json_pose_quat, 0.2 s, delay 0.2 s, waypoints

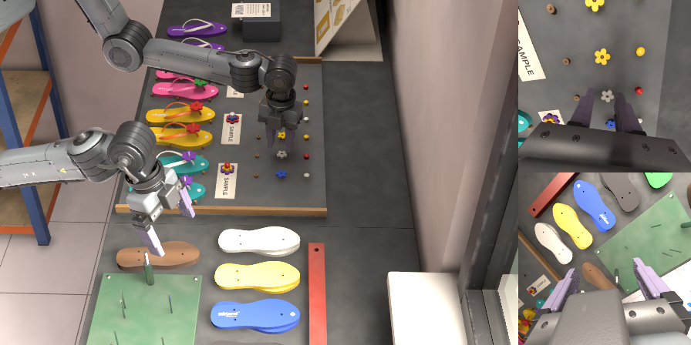R 545 -89 1005, 24 8 -97, 1 -100 -8, 94. L 520 382 854, -1 0 -100, 99 17 0, 35. Base. Camera 1195 -847 2080, -37 62 -69, 87 50 -1
{"right": {"position": [0.545, -0.089, 1.005], "rotation": [0.038, -0.992, 0.001, -0.119], "gripper": 0.094}, "left": {"position": [0.520, 0.382, 0.854], "rotation": [0.003, -0.644, -0.765, 0.001], "gripper": 0.035}, "base": [0.000, 0.000, 0.000]}

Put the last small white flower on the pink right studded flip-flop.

{"right": {"position": [0.544, -0.089, 1.006], "rotation": [0.039, -0.992, 0.000, -0.118]}, "left": {"position": [0.527, 0.378, 0.853], "rotation": [-0.002, -0.642, -0.767, -0.001]}}
